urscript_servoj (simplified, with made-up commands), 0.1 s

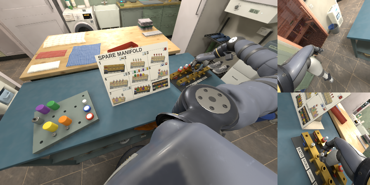R joints 89 123 -95 74 128 -73 -75, 185 -712 101, 0 1 -100, 95 31 0, 9, tips 15 34 124, 24 59 125, 6 58 125, -10 43 56, -22 42 51. L joints 58 134 -56 123 96 -53 30, 297 557 239, 0 0 -100, -88 -48 0, 96, tips 15 12 123, 21 -106 124, 4 -106 125, -12 -107 122, -28 -104 102. Torso joints 681. Base. Head -45 52. Camera 102 -54 525, 43 -43 -79, -71 -70 0
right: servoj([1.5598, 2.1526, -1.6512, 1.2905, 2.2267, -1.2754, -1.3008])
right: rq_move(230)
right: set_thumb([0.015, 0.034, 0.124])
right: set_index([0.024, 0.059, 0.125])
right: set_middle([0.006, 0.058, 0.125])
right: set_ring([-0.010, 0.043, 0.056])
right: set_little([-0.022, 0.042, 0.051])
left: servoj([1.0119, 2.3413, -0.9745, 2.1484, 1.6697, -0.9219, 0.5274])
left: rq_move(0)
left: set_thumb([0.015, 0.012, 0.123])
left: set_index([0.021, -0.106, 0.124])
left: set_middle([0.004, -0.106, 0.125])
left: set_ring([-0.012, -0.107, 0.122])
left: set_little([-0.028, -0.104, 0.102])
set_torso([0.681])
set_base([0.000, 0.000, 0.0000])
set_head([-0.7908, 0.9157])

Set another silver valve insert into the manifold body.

right: servoj([1.5659, 2.1519, -1.6654, 1.2918, 2.2256, -1.2652, -1.3057])
right: rq_move(255)
right: set_thumb([0.015, 0.044, 0.121])
right: set_index([0.023, 0.054, 0.123])
right: set_middle([0.006, 0.053, 0.123])
right: set_ring([-0.010, 0.042, 0.056])
set_base([0.000, 0.000, -0.0001])
